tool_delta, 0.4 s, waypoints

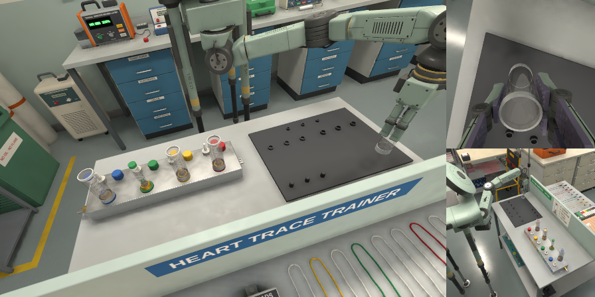R 421 399 414, 0 100 0, -83 0 -55, 35. Base. Camera 521, -8 71 70, 99 11 0

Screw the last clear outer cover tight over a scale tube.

R435630453500499484494 B500500500
